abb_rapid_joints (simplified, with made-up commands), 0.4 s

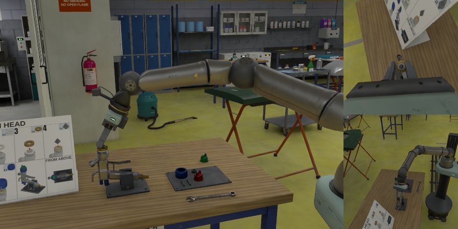R joints 48 71 70 60 116 -54 2, 781 -221 1037, 50 5 -87, 10 -99 0, 28. Torso joints 590. Base. Camera 490 719 1383, 5 -96 -26, -100 -5 -2
MoveAbsJ [47.8,70.6,69.9,60.1,116.1,-53.5,1.7], v10, fine, tool0;
g_MoveTo 28.0;
Set_torso [590.2];
Set_base [0.0,0.0,0.0];

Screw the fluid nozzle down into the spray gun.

MoveAbsJ [43.7,79.2,81.1,40.9,124.0,-70.1,-43.9], v200, fine, tool0;
